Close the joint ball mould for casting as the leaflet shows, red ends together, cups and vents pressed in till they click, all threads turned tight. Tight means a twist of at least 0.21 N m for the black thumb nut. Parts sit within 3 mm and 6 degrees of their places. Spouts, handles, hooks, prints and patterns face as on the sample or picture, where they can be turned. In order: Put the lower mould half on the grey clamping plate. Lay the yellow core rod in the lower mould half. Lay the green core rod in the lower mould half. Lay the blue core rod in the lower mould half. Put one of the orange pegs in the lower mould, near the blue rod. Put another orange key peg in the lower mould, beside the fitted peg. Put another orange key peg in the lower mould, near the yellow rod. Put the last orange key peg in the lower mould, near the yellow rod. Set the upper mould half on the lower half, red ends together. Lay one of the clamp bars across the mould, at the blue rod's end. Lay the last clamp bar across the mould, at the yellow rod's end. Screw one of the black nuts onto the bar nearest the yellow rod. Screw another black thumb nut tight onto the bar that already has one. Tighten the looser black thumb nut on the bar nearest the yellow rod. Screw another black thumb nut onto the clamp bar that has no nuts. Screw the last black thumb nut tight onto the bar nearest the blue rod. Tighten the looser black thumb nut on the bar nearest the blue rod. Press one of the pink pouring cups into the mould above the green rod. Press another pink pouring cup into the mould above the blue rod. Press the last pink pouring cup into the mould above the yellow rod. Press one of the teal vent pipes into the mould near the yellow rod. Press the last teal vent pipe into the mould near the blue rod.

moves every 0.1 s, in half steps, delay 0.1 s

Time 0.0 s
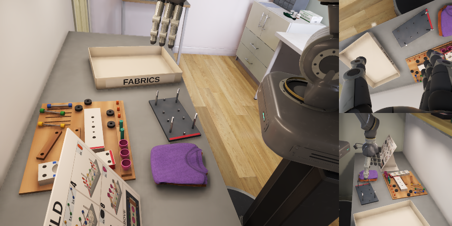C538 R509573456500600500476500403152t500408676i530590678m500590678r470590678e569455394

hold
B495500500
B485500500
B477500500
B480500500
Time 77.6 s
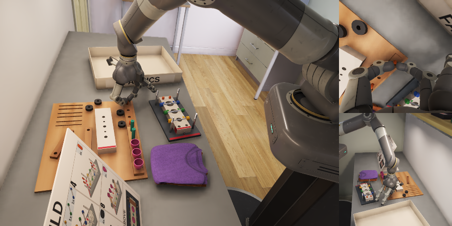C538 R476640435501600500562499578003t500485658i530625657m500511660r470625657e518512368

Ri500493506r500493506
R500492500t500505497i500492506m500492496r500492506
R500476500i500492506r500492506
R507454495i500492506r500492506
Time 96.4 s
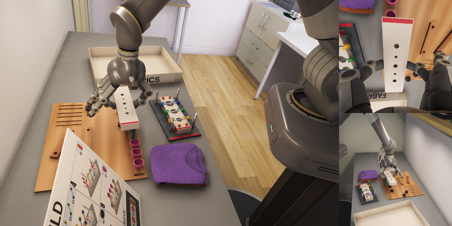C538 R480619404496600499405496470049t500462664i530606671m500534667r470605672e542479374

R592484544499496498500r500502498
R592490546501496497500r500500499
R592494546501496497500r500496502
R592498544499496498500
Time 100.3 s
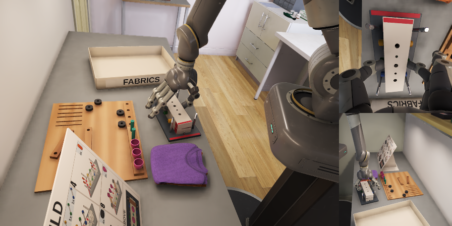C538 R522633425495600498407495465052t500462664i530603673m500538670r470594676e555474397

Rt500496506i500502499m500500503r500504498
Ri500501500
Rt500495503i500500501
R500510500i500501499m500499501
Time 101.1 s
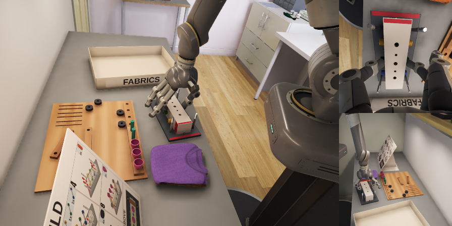C538 R522632425495600498407495465056t500459669i530600675m500538674r470598675e556473396

R502456499t500498501i500509495m500500498r500505498
R501464497t500498501i500515490m500502498r500514492
Ri500518487m500504498r500516490
Ri500513490r500516489
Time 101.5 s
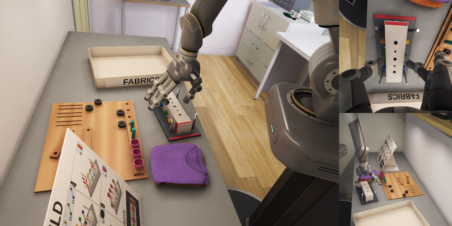C538 R522625424494600497407494465058t500457670i530610669m500538673r470606671e561469393

Rt500499500i500508493m500503500r500513490
R500498500t500500498i500507494m500500496r500512491
R492490497t500506493i500506495m500491488
R481480490t500512488m500489488
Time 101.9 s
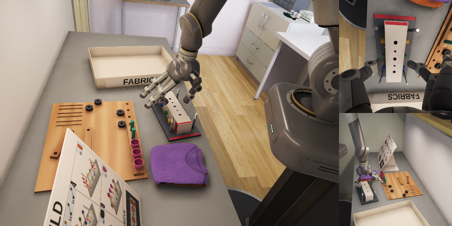C538 R522624424494600497407494465061t500457669i530622659m500540670r470623659e561469393

R458476473500502500500m500489492
R433476459500504500500m500491497
R417482450500504500500t500503497m500494499
R411490446498504501500m500495500
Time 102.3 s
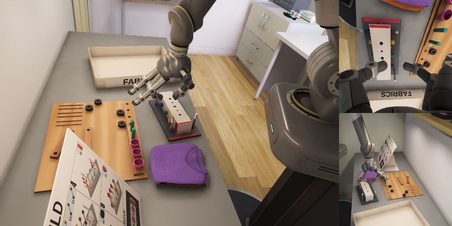C538 R511619418494600497406494467035t500468658i530625657m500527660r470625657e560468387

R410494444499504503500t500502501m500496500
R410498444501506502500t500503501
R410502444501506502500t500504501
R409506447499504503500t500504500m500499499
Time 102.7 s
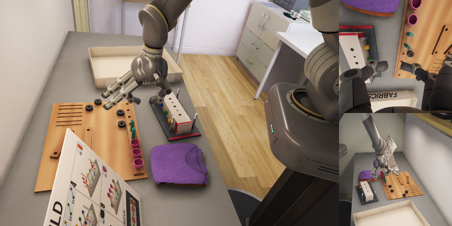C538 R491618405494600498405493470029t500471657i530625657m500523660r470625657e552472379

R410510449499504503500t500507498i500497502m500493497r500497502e455534466
R411514446499504503500t500501500i500499500m500499500r500499500
R412518444500504504500t500503499i500498501m500494498r500497502
R414524447500504504500t500500501i500502498m500504502r500502498
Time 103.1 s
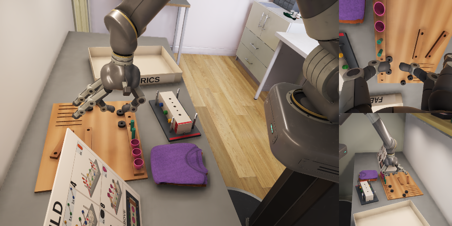C538 R471621393493600497404492474021t500475657i530622659m500519659r470623658e541480372

R422532453501504502500
R431542458501504502500
R447546469
R468546482500502504500
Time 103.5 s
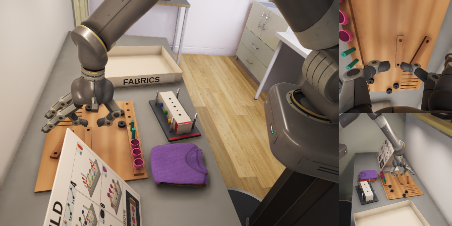C538 R454629383492600498403492477024t500475658i530624657m500522660r470624657e531492365

R486536492
R497524499
R501512502
hold
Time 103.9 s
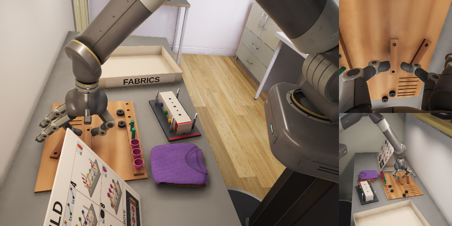C538 R451636381491600498403491478024t500475658i530624657m500523660r470624657e526498365

hold
hold
R501508502
R501516502
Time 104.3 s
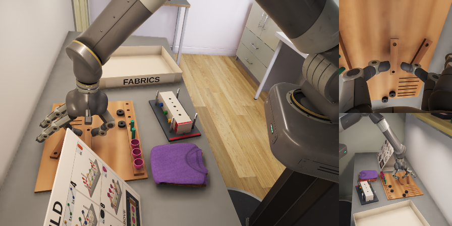C538 R451636381490600498403490477024t500475658i530624657m500523660r470624657e526498365

R502522499
R502524499
R500518500
R498510501
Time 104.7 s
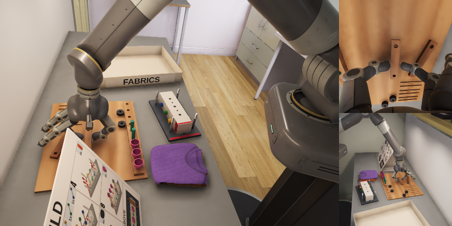C538 R451641382491600498403490477024t500475658i530624657m500523660r470624657e524501365

hold
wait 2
Rt500506500m500495500
hold
Rm500495500
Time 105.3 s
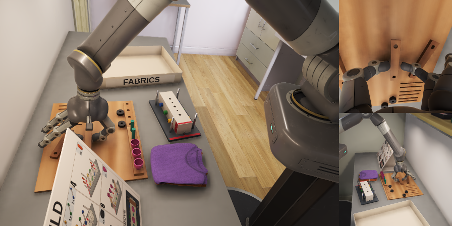C538 R451642382490600498403490477023t500476658i530624657m500522660r470624657e524502366

Rt500504500m500495500
Rm500495500
Rt500500499i500499501m500496498r500499501
Rt500503497i500496504m500492495r500496504
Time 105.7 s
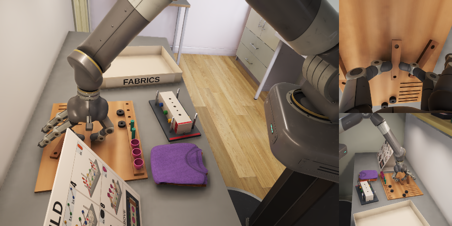C538 R451642382490600498403490477014t500480658i530624657m500518661r470624657e524501366

Rt500505496i500493506m500488493r500493506
R502492499i500492506r500492506
R502474499t500507497i500492506m500488494r500492506
R507450508500504500500t500508496i500492506m500488494r500492506
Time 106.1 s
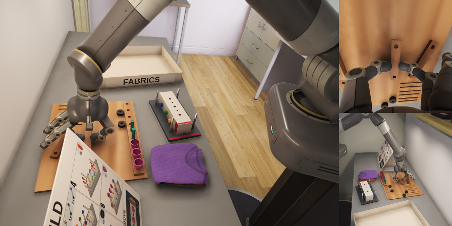C538 R451641382490600498403490477014t500479658i530618662m500517660r470618662e524501365

R521428522499514498500i500492505r500492505
R540424538499524498500i500492505r500492505e540444493
R555434554499534498500i500492505r500492505
R565450563500542496500i500492505r500492505
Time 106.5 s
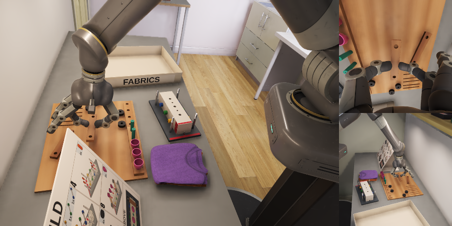C538 R456628386490600499401490487014t500479658i530609669m500517660r470609668e531491365

R572464571500546496500i500492505r500492504
R575472572499548496500i500491504r500491504
R577476573499550496500r500492504
R576482576500550496500
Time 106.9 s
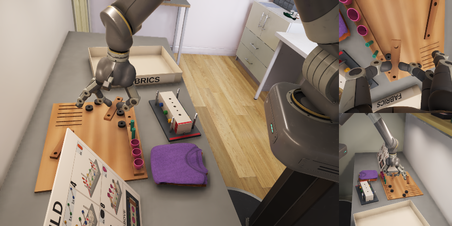C538 R471619401492600501403492522014t500479658i530600674m500517660r470599673e540481367

R575486574500548496500i500498501
R575490574499548496500
R578494575499550496500
R576496576499550496500
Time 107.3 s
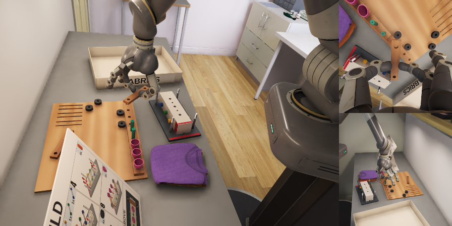C538 R489615418495600503418494557014t500479658i530595676m500517660r470594676e545476370

R575498574499548496500e503500520
R575504574499548496500e500504522
R571508569499546498500e495506527
R558514557499538498500e489510528
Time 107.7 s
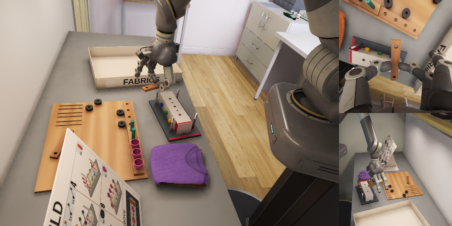C538 R506615435498600503445497583014t500479658i530595676m500517660r470594676e547476376

R541524540499524498500e484514525
R524530523499514498500e484516519
R510524509500506500500e487514511
R501514502
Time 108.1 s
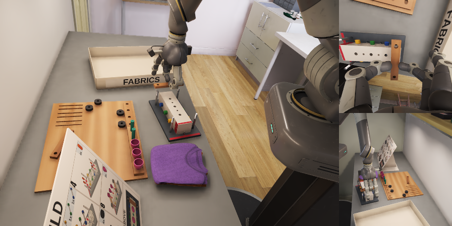C538 R515620444500600502464498593014t500479658i530595676m500517660r470594676e544478382

R499506498
hold
hold
hold
hold
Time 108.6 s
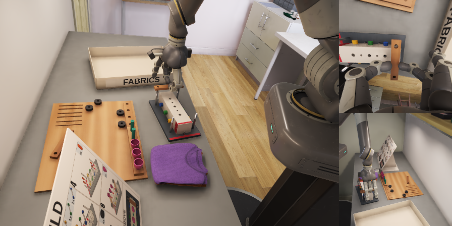C538 R516622444499600502465498593014t500479658i530595676m500517660r470594676e543479382

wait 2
R500506500502500499500
R501514497504500499500
R501520497
R500520500
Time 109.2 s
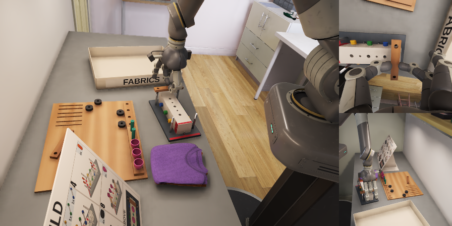C538 R516624444500600503464497593014t500479658i530595676m500517660r470594676e542480382

R501520502
R500522500
R499518498
R500510500
